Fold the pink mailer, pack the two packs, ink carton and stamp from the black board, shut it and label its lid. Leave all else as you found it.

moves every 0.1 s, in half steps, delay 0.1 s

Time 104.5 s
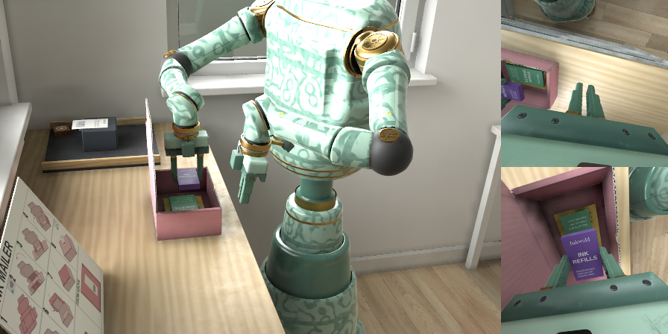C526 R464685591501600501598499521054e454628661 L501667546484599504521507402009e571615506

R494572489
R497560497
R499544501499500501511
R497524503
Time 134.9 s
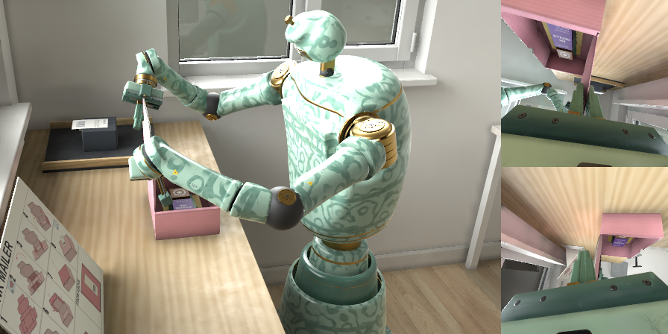C526 R423666640491566425592534520000e475674712 L445666572483561577402500478007e522653514

hold
hold
hold
hold
R502500466500496500500
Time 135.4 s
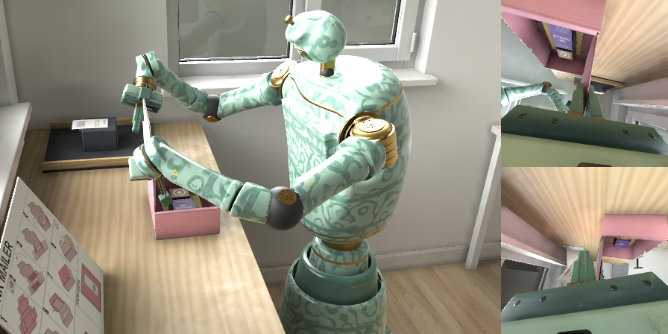C526 R422666639491566426592534520000e475674711 L445666572483561577402500479007e522653514

R505500436500494500500
R521500457
R538498494
R546498510e516512523
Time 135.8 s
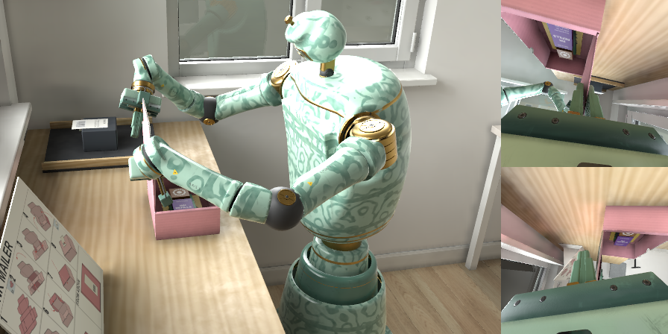C526 R424666630493566426591534522000e472675707 L445666572483561577402500478007e522653514

R544498503499500499528e515512516
R534496490500498494500
R522494482501496487540
R508494474496496480530
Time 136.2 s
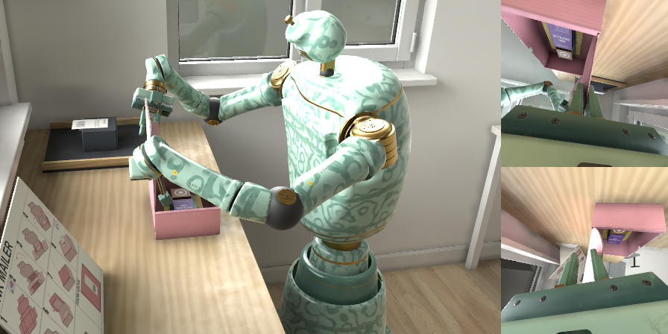C526 R433665630495566425592532522042e474675710 L445666572484561577402500480007e522653514

R499494466492496476508
R500498465492498473500
R506502467495498473503
R505502480497500483500
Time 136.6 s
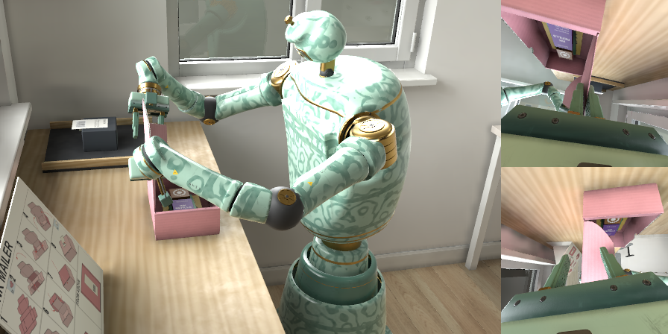C526 R433665624507563423596518524057e472674705 L445666572483561577402500478007e523653514

R504500490498502493500
R509502484501502490500
R513502474502500483489
R510502469502500486500
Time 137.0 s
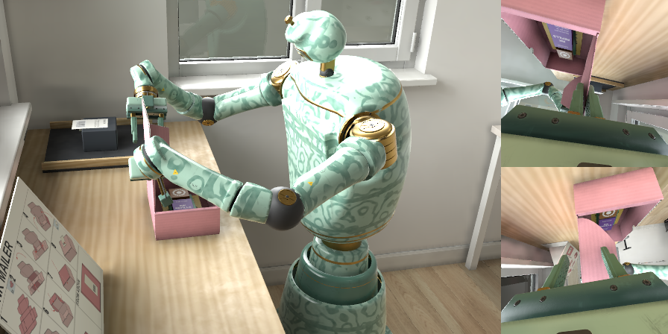C526 R435666620514562423597507524060e470674703 L445666572483561577402500478007e523653514

R506502467501500493470
R502500472
R498500476500502500485
R496500480
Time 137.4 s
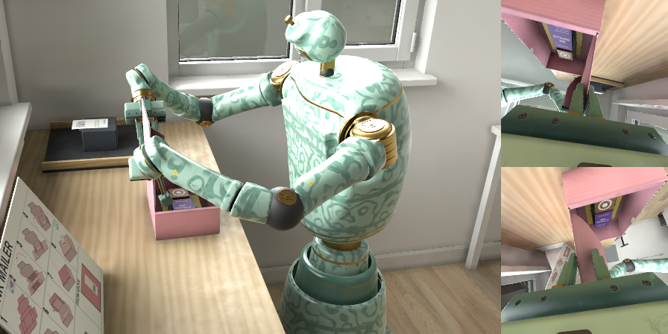C526 R436666613519561423597500524017e468673697 L445666572483561577402500478007e523653514

R498498485500500500495e496504480
R495498490
R496500493
R496500496
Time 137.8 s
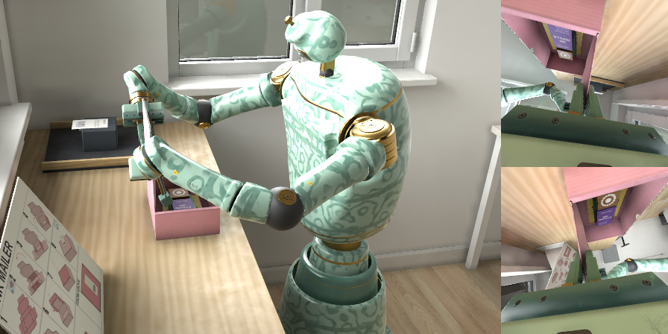C526 R435666610519561423597500524008e467673694 L445666572483561577402500478006e523653514

hold
hold
R500500500499502501495
hold
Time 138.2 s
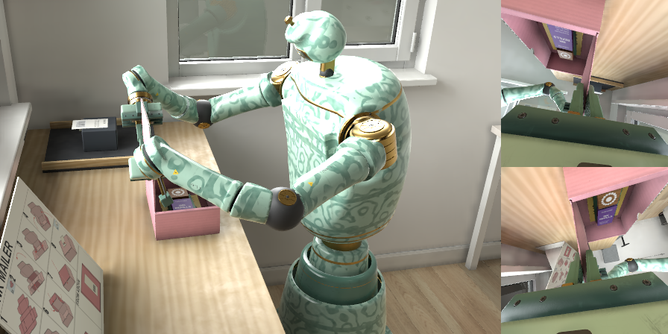C526 R434666610519561423597500524008e467673694 L445666572482561577403500478006e523653514

hold
R500500500501502501500
hold
hold
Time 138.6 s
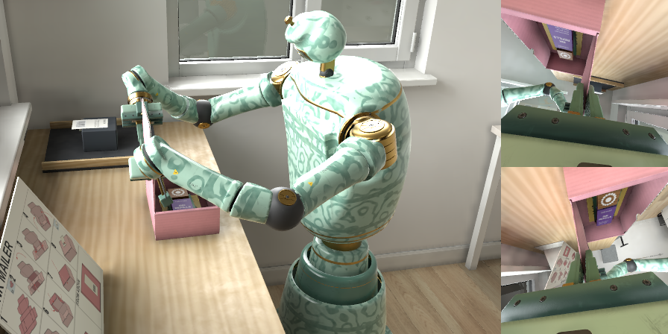C526 R435666610520561424597500525007e467673694 L445666572483561577402500478006e523653514

L504498493500496503519
L507498484497492509531
L513494474492492517500e534500466
R500500500500502500500 L520490467487496523500
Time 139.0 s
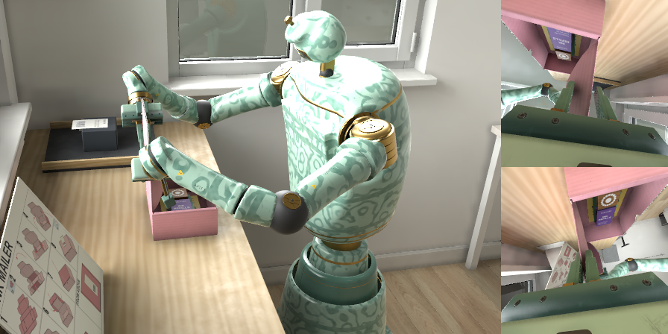C526 R434666610519561423597500524006e467673694 L446666569477562575403495475038e525654512

L524482460484500520500
L527474454486500515500
L527468451488498513500
L525462455486498515481
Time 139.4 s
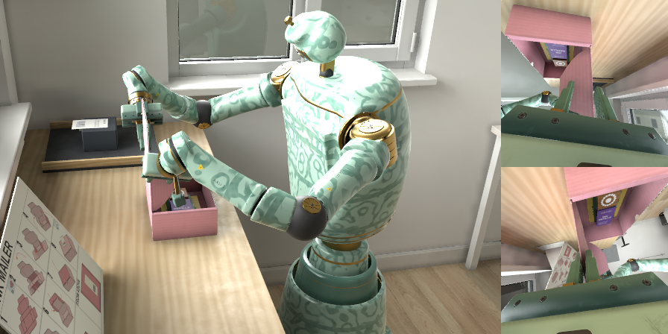C526 R434666610519561423597500524006e467673694 L452661558465566567406476475037e536651502

L512436473481496515500
L495410490475492515471
L483402503472492515500
L474404514471492514500
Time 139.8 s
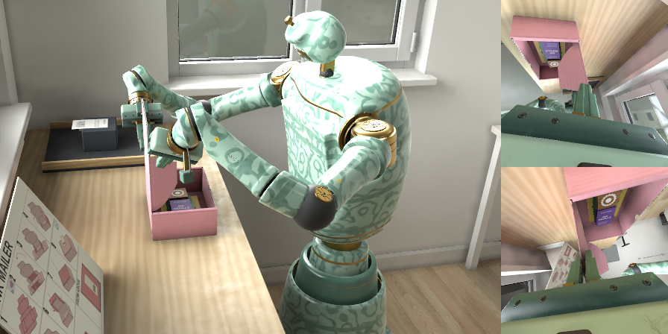C526 R434666610519561423597500524006e467673694 L452643555454571553411461476000e535640501

L457418531471488511500
L442434547475488507500
L439450563477490504500
L445466574482490502500
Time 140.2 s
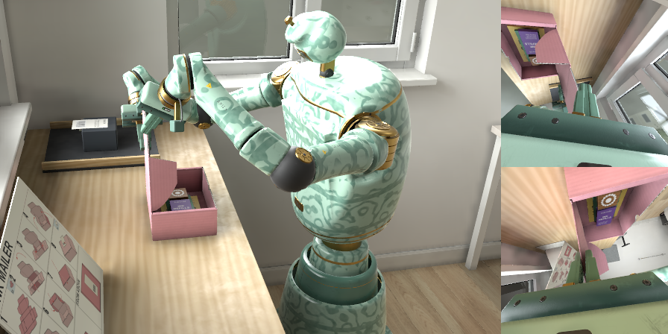C526 R434666610519561423597500524006e467673694 L440628565447578534415452478000e522624514

L451482585486490500500
L457494594489492500500
L464508598490494499500
L471522593493496499500
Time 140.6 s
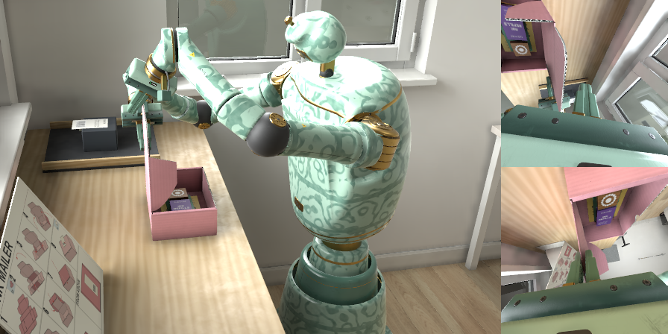C526 R434666610519561423597500524006e467673694 L431626584446581523416450478000e511616533

L487548578496498499500
L508570562
L531550540
L549514524501500501510
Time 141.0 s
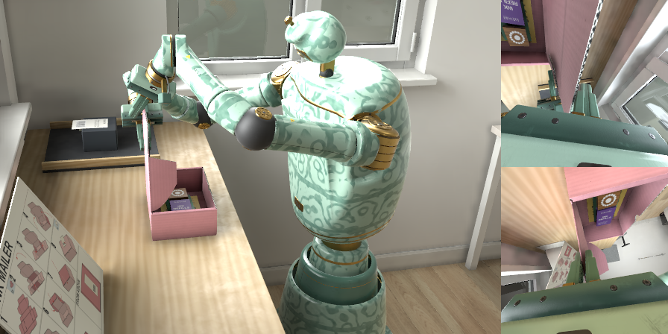C526 R434666610519561423597500524006e467673694 L432637598446582521416450478000e508620538

L544502514
L530502509500500500525
L519506506
L513506507501500499521
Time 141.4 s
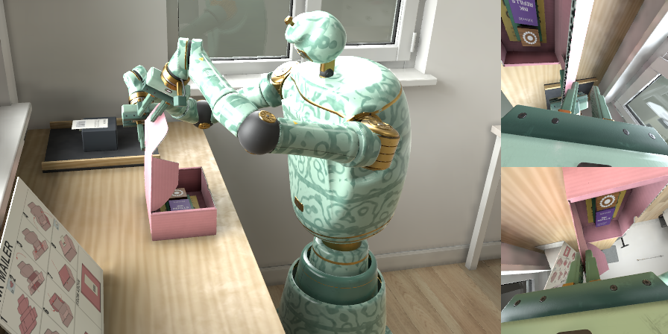C526 R435666610519562424597501525007e467673694 L439638600445581520417449478024e510619534

L509510505
L504516504500502497516
L499520501
L497522500500500497504
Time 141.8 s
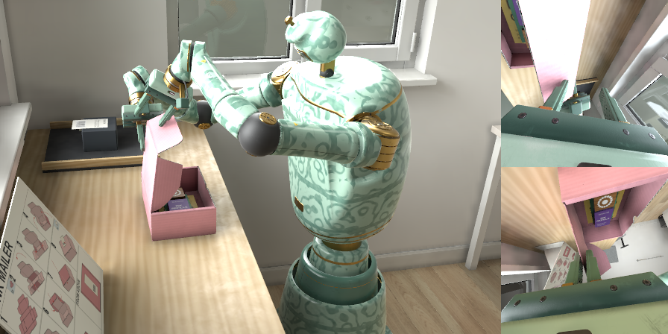C526 R435667610519562424597501525008e467673694 L439639600445581521417449478059e510620534

L496526499
L497528500501500499500
L499520501
hold
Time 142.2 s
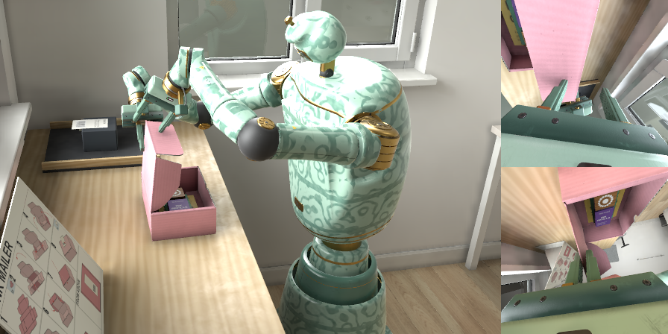C526 R434667610519561423597501525008e467673694 L439644600445581521417450478062e509623533

hold
hold
Re495478520
Re491460539
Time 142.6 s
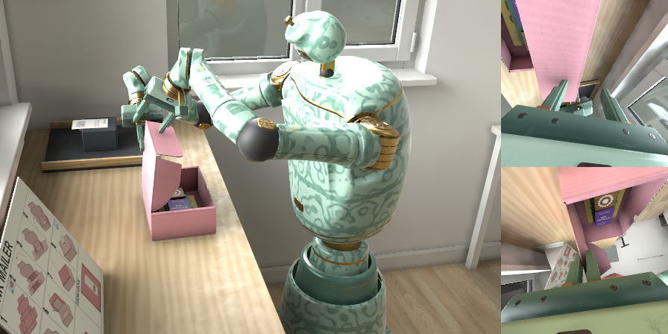C526 R434667610519561423597501525008e467673694 L439644600445581521417450478062e509623533

Re490452543
Re492450541
R500498500e493448537 L500506500
Re494448530
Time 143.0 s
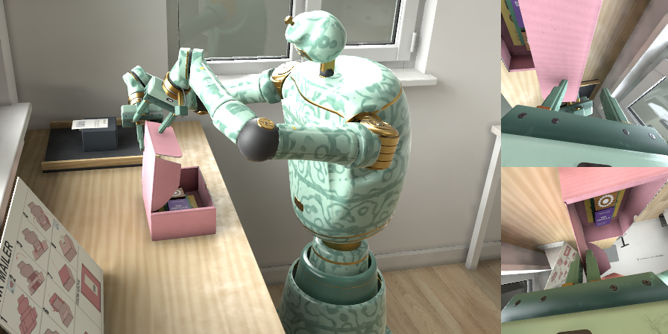C526 R434666610519561423597502525008e465661704 L439644600445581521417450478062e509623533

R503498500e495448526
Re497448524
R500498500503502497500
hold
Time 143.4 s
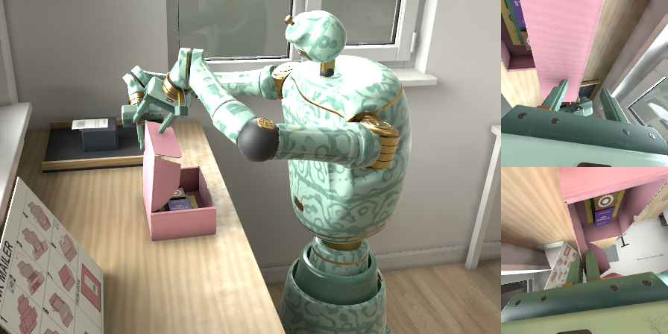C526 R434666610519561423597501525008e465652708 L439644600445581521417450478062e509623533

hold
hold
R497500509500500503518
R498502520499498507530
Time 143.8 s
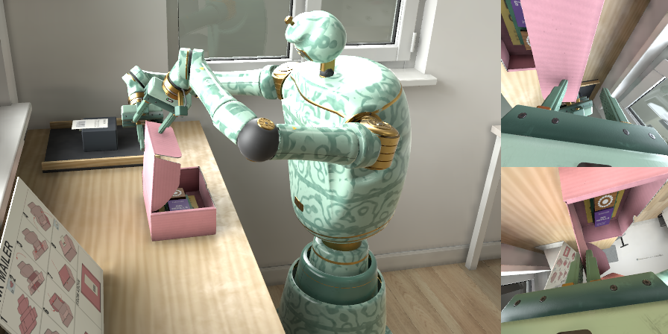C526 R434666610519561423596502526007e465652709 L439644600445581521417450478062e509623533

R497502533501500517500
R500496538501502525503
R496482545502502524500
R489470550504502520500
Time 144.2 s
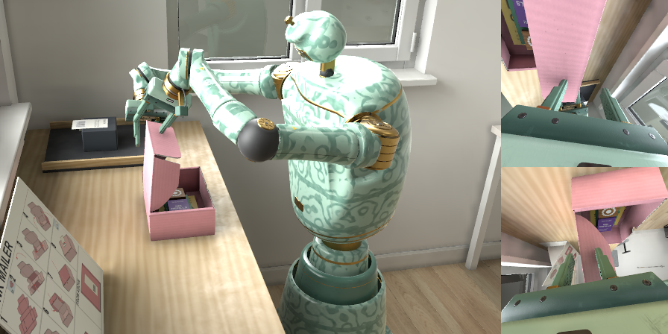C526 R434665619509564424595518526040e469651717 L439644600446581521416450478062e509623533

R486466550505502518500
R486470547503502514485
R486496530496500496500
R485522510489496476471
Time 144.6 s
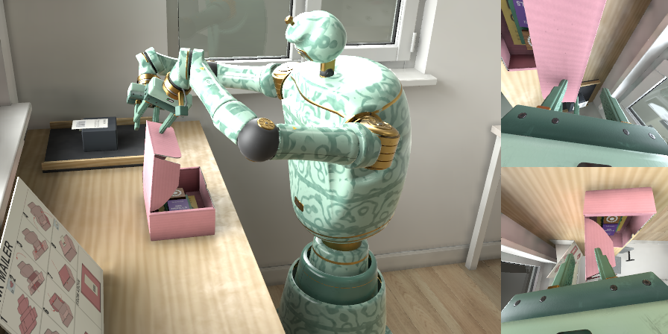C526 R431660628503565424594524524025e472649723 L439644600446581521416450478062e509623533

R483534498487496466500
R483538495487496466492
R476546494491498475500e489520473
R467556491494500480500
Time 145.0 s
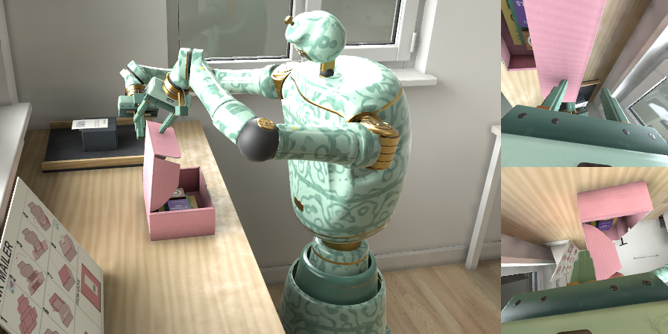C526 R426669627520555419596504526000e469654717 L439644600446581521416450478062e509623533

R461570480
R462580467499500499500
R484574447
R510564430
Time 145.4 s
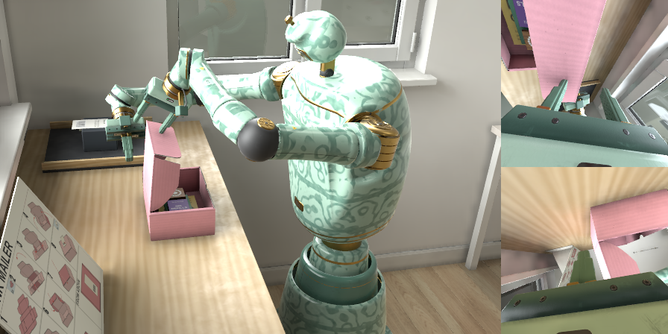C526 R419683622523552418596500527000e467659709 L439644600446581521416450478062e509623533

R525556420
R531548422
R537530452e503516491
R538512486
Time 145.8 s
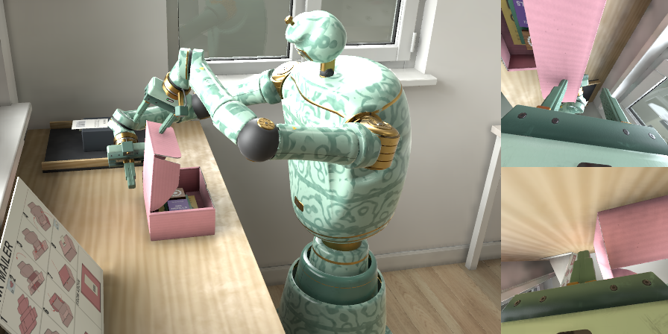C526 R426696605522553418596500526000e466668699 L439644600446581521416450478062e509623533

R523502502500500500500
R509500503
hold
hold
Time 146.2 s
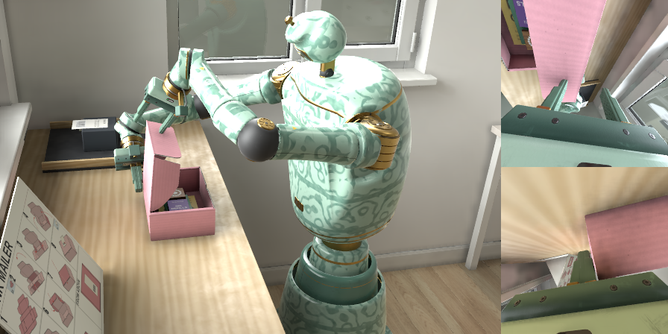C526 R429696605522553418596500526000e467668702 L439644600446581521416450478062e509623533

L527522509500502500475
L557540518500504500472
L570550519501504499500
L570554519501502496500
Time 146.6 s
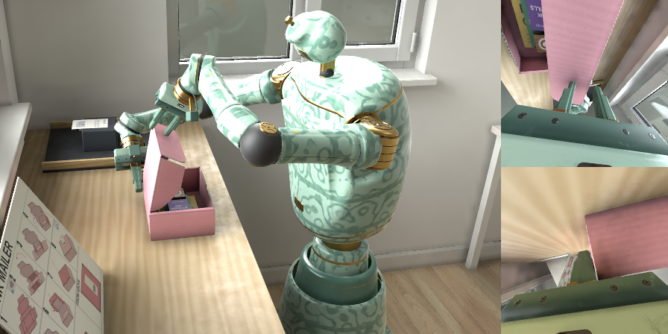C526 R429696605522553418596500526000e467668702 L449650603446581522416450479034e511625528

L561562516501500490500
L550566514502500486505
L534568510504500487500
L524564506502500489506
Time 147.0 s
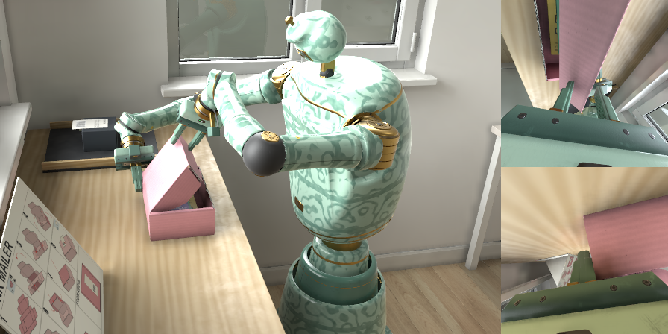C526 R428696605522553418596500526000e467668702 L461663606453585524412457478039e512630526

L516560504495498485500
L509552503489494482504
L501544501488494486500
L501538501487496493507
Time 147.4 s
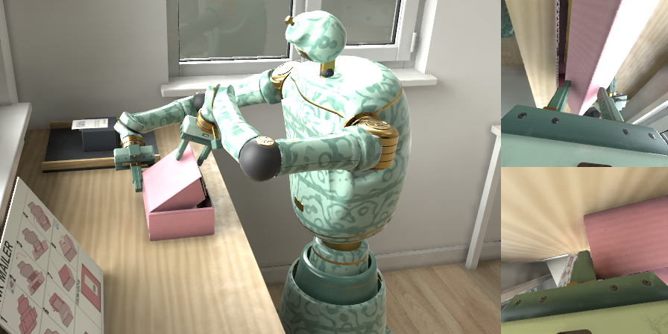C526 R428696605522553418596500526000e467668702 L464674607461590518409465478051e510631529

R501500499 L500536500488496495500
L500528500490496493506
L504522501493496493500
L509514503496498493518
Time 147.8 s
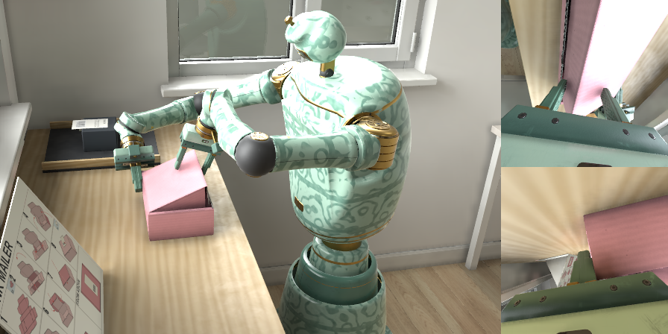C526 R428696605522553418596500526000e467668702 L465680607465593510408468477065e508631533

L516514504497498489500
L521510506498498482500
L521510506498498476500
L516514504495498473500
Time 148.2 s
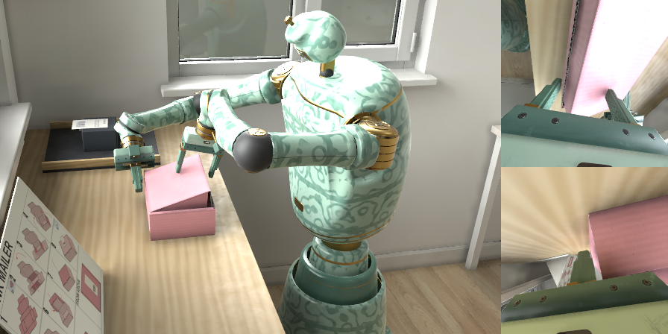C526 R429696605522553418596500526000e467668702 L468683608477597507405479476083e507630536

L510518501493500472500
L506518503493500472500
L504516501494498478500
L504516501495500485500
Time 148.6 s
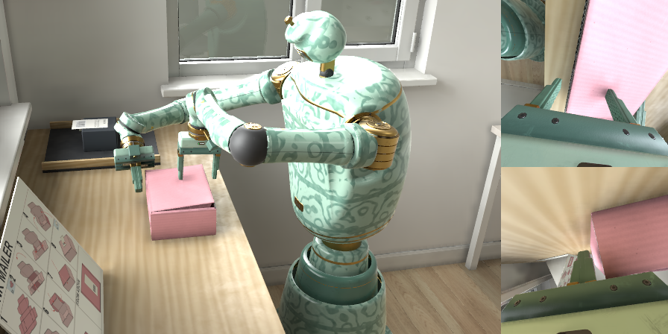C526 R428696605522553418596500526000e467668702 L470686608496600501403497476083e504630542

L501514501497500492500
L500510500
L500508500500500500503
L500508500501500499503
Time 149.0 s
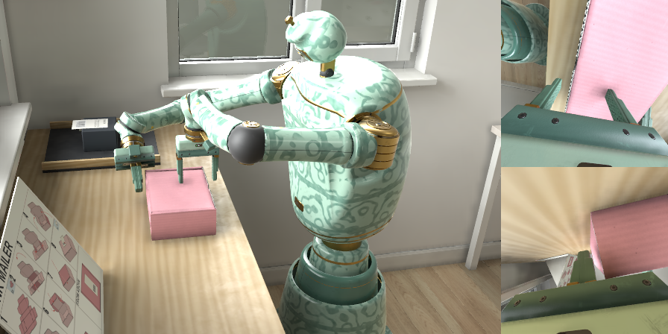C526 R429696605522553418596500526000e467668702 L470688608499600500403499476083e504630544

hold
hold
hold
R487460523500500500510 L500484500
R475424545501502501507 L498464493500500497497
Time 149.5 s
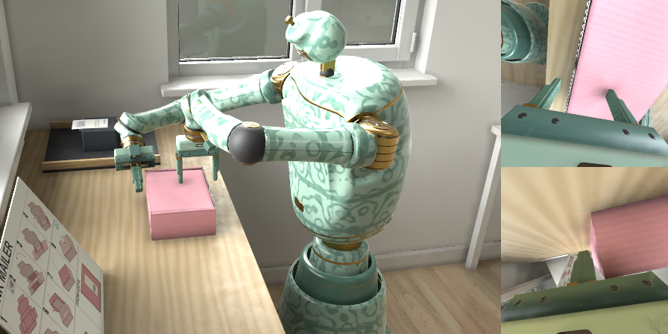C526 R428695606523553418596500527000e467668702 L470688608499600500403499476086e504630544

R479428555506510500500 L494468459499502499500
R485452554513518498504 L490486423496502499500
R488472551518524498500 L485496404494502497497
R489484553520530496500 L484498403494502497495
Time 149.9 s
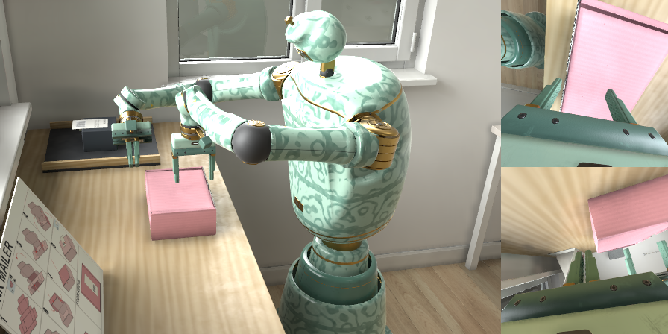C526 R423681619512560421599498513006e468658713 L467682593501600497403500477079e508627535

R494490557520532496500 L485498404493502499500
R495492558521530498503 L485500404493500499500
R494494560523530496500 L486512413493500499500
R494494560523530496500 L489524427
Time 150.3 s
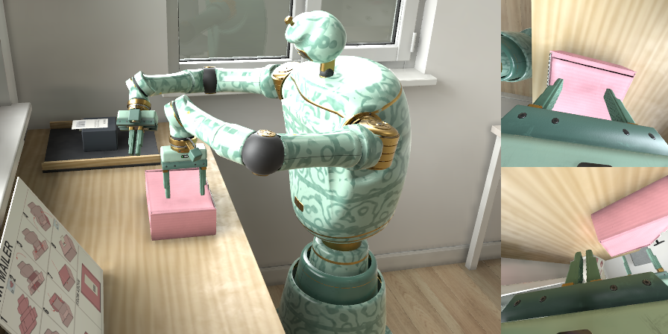C526 R422679632496571430599495488008e472651723 L463683573502600493402500478077e513628525

R494494562521532498500e520466535 L494524459497500500500
R494494562521532498503e520466532 L500520489497500500497
R495492564521530498500 L501520501497500500497
R497494562523530496500 L501524501
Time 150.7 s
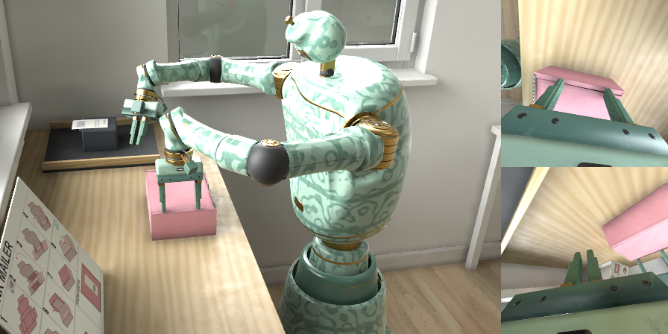C526 R420678646482581445593497464011e477644730 L462687567501600491402499478074e514631522

R495496561523532496500 L503524500501500499500
R494496560523532496500 L503518500
R492494561523532496500 L503484500
R495492561521530498504 L501444499501498499483
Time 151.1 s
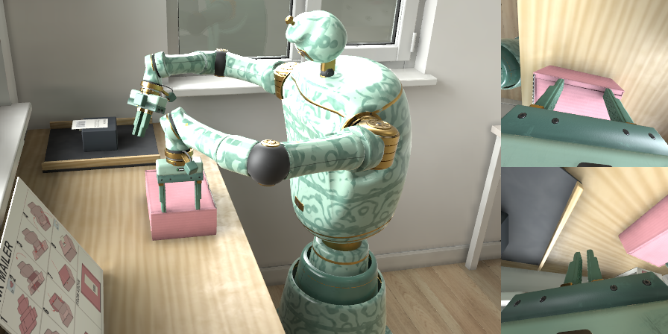C526 R419677660473590465581502442011e480641734 L462686567502600491402500478074e514630522

R498488564521530498500 L497418500504488504500
R499488565523532496505 L494418497505476510481
R498490564523532496500 L483428486505470510500
R498492564523530496500 L474434478506470508482
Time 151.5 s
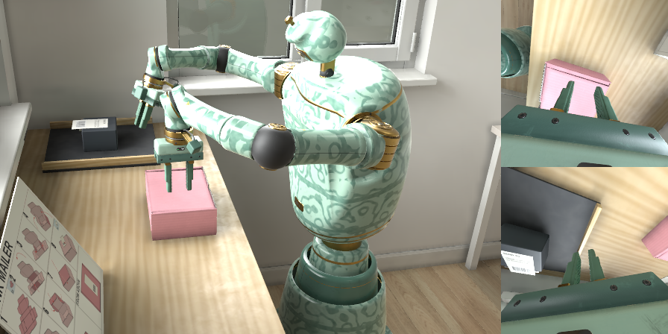C526 R419675672469594484567510427016e481638735 L461671567498600494406496466038e516622522

R498492564523530496500 L469436477507472510500
R501490564523532496500 L471440476506474511500
R502490562521532498503 L482464484503482506500
R501490564521532498500 L494488495
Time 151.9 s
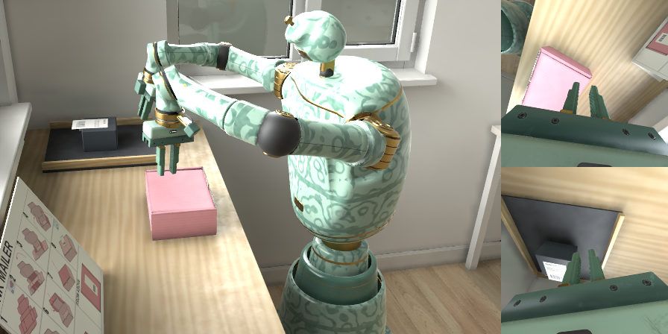C526 R419673687470595507548521415019e482636736 L455657561492600498415492447020e519614522

R501490564523532496500
R499488562523530496500
R502488562523530496500
R502488562523532496503
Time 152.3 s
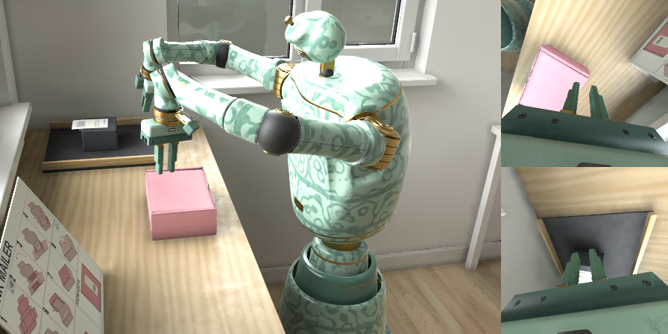C526 R419671701477593528527534410019e482634736 L454657561492600498416492446020e519614523

R502488562523532496500
R504488561523532496500
R504488561521530498500
R504488561520530496503
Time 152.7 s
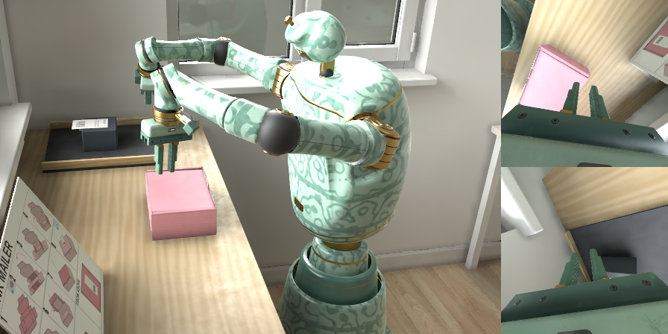C526 R420668717490586549504550413022e481631734 L454657561492600498416492446020e519614523

R505486562521532495500e494468489 Le500498500
R505486559523532496500e494460486 Le500496500
R505486559521532498500e492464485 Le500496500
R505488556521528498500e492474485 Le500506497
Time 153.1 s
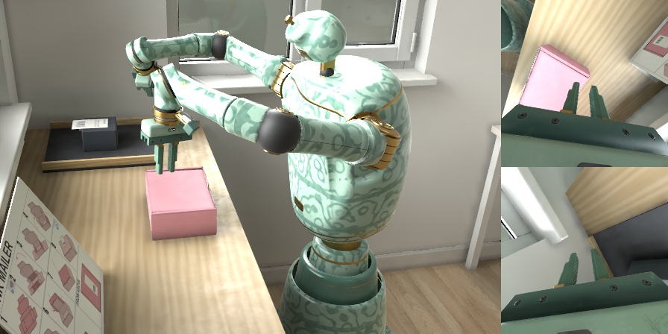C526 R421666728504579561487561422025e480626733 L454657561492600498416492446020e519613523

R504490534514516500500
hold
R501498499500500500500
hold
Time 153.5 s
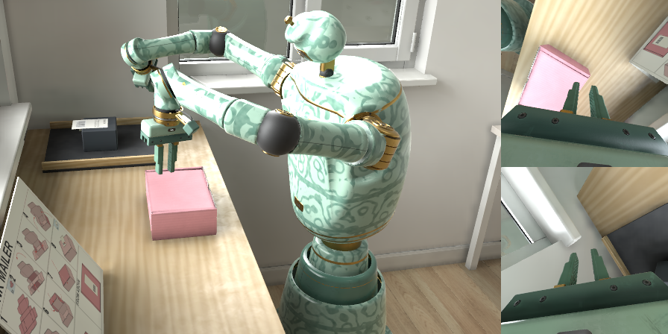C526 R421665735512574567480567429025e479622731 L454657561492600498416492446020e518614522

hold
R501498501 B501500507
R501498501 B504500519
B506500532
B508500545
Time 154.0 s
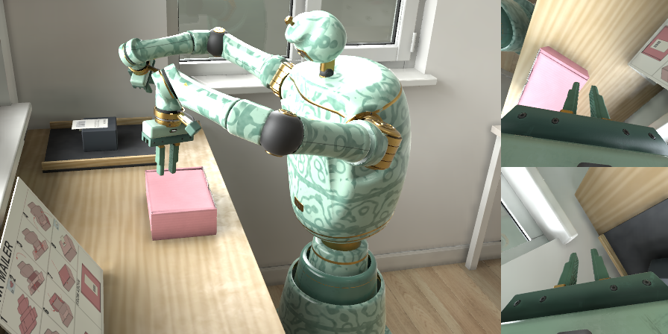C526 R416665728509574567483567428025e472622724 L456657556492600498418492443020e523614519

B510499556
B511499564
B512499569
B513499572
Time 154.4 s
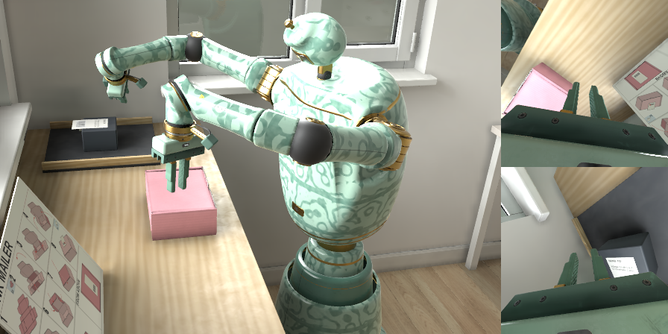C526 R397665696497574567496567426025e452622701 L467657534493600496430492429020e541614509

B514500573
B513500569
B511499564
B510499556
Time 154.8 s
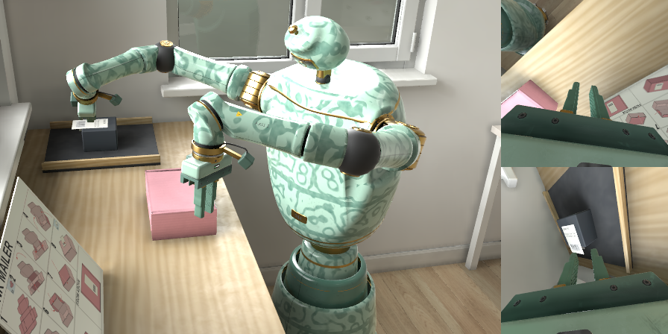C526 R382665652483574565512567427025e435622670 L486657509494600495447492416020e563614501

B508500546
B506500533
B504499520
hold
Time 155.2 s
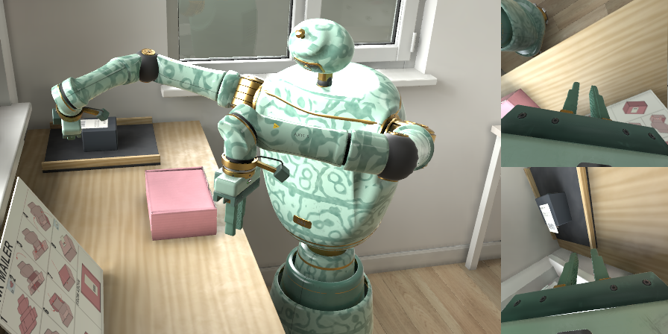C526 R378664626475574563521568429025e429622653 L499657497494600494458492410020e574614499

hold
hold
hold
hold
